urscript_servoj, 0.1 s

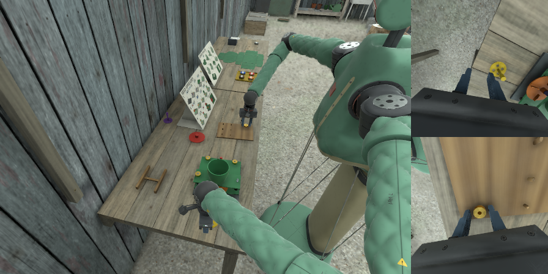R joints 71 68 -112 127 58 -64 -35, 487 -333 27, 0 0 -100, 97 23 0, 39. L joints 70 80 -95 119 74 -70 53, 571 479 121, 0 -1 -100, 19 -98 1, 36. Torso joints 810. Base. Camera 484 890 944, 17 -73 -66, -97 -24 2
servoj([1.2466, 1.1881, -1.9608, 2.2211, 1.0102, -1.1214, -0.6100]) # right
rq_move(164) # right
servoj([1.2263, 1.3889, -1.6652, 2.0774, 1.2944, -1.2164, 0.9275]) # left
rq_move(171) # left
set_torso([0.810])
set_base([0.000, 0.000, 0.0000])

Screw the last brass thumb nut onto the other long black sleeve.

servoj([1.2411, 1.1837, -1.9613, 2.2132, 1.0074, -1.1173, -0.6098]) # right
rq_move(255) # right
